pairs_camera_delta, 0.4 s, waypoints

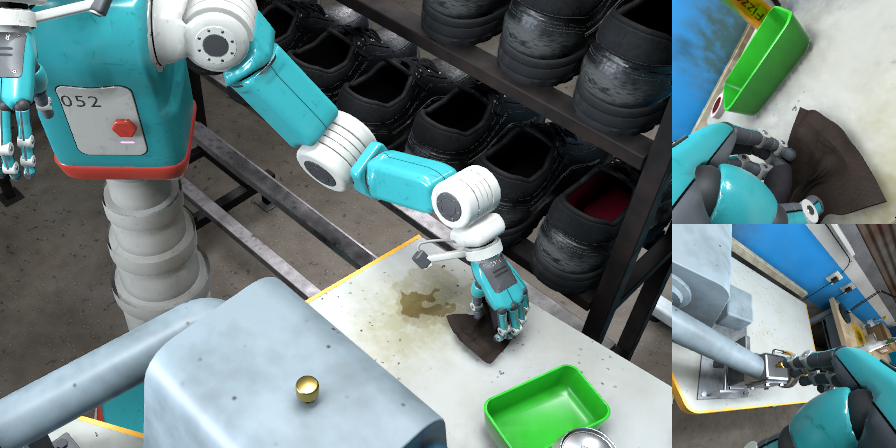R -254 -72 681, -1 69 72, 0 72 -69, 63, tips 10 -8 81, 14 69 82, 3 70 83, -8 70 80, -19 69 68. L 185 120 969, 0 71 71, -56 -59 59, 28, tips 10 -12 82, 14 -50 83, 3 -49 82, -8 -45 80, -18 -46 72. Camera 1550, 1 -69 -72

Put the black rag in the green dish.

R: rotation rx=-0.1 ry=+0.1 rz=+0.0 | L: position x=+10 y=+2 z=-2 rotation rx=+0.0 ry=+0.1 rz=+0.0 grip=-1 thumb thumb_x=+0 thumb_y=+0 thumb_z=+0 index index_x=+0 index_y=+0 index_z=+0 middle middle_x=+0 middle_y=-1 middle_z=+0 ring ring_x=+0 ring_y=+0 ring_z=+0 little little_x=+0 little_y=+0 little_z=+0
